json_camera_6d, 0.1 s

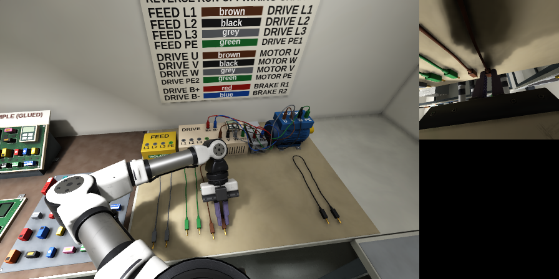R 42 252 580, 12 99 1, 98 -13 12, 11. Base. Head -6 43. Camera 608, 0 -73 -69
{"arm": {"position": [0.042, 0.252, 0.580], "rotation": [-0.121, 0.000, 0.993, 0.985, -0.126, 0.120], "gripper": 0.011}, "base": [0.000, 0.000, 0.000], "head": [-0.099, 0.759]}

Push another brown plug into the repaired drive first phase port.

{"arm": {"position": [0.034, 0.216, 0.565], "rotation": [-0.083, -0.122, 0.989, 0.990, -0.126, 0.067], "gripper": 0.000}, "base": [0.000, 0.000, 0.000], "head": [-0.099, 0.759]}
